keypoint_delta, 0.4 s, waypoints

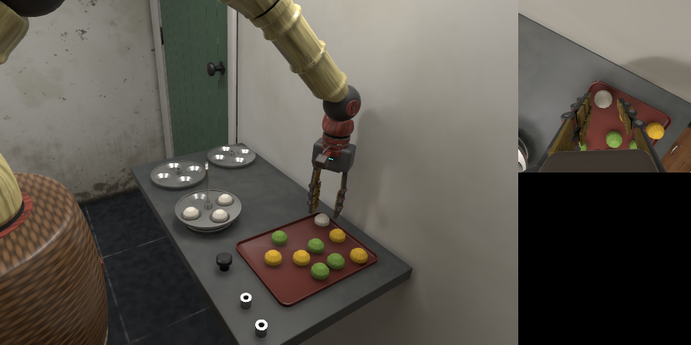R 191 502 733, 0 100 0, 88 0 -48, 48. Base. Camera 1323, 2 49 87, 100 -4 0

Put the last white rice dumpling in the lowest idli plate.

R499500502 B500500500
